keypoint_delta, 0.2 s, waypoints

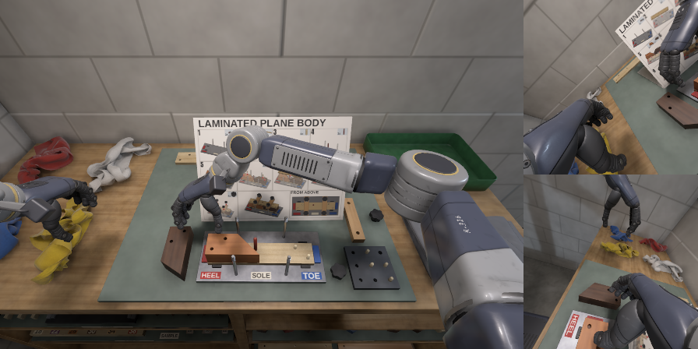R -143 496 313, -2 95 -31, -98 4 19, 74, tips 15 2 124, 21 92 125, 4 92 125, -12 92 122, -28 93 108. L -375 429 288, -3 100 3, -8 3 -100, 66, tips 15 -6 124, 20 -87 125, 4 -88 125, -13 -88 122, -28 -90 109. Base. Head 0 46. Camera 643, 0 72 69, 100 0 0

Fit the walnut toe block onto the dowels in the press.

R452511504505501508502497487t500500500i500500500m500500500r500500500l500501500 L492510502514498497501502489t500500500i500500500m500500500r500500500l500500500 B500500500
